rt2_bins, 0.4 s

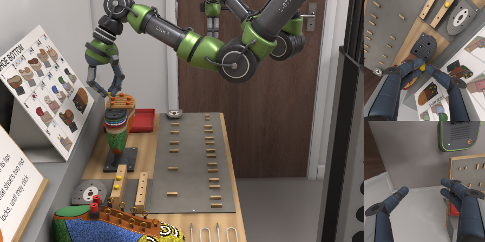R 306 -491 243, 0 0 -100, 3 100 0, 65, tips 0 -41 145, 12 41 147, -12 40 147. L 631 53 238, -6 -8 -100, 87 49 -9, 4, tips 0 11 144, 12 -10 147, -12 -12 146. Base. Camera 424 1307 710, 0 -91 -41, -100 1 -1

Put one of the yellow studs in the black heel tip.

0 128 128 128 128 128 128 124 128 128 128 128 128 128 128 128 128 128 129 125 132 127 128 252 128 128 128 128 128 128 128 128 128 128 128 128
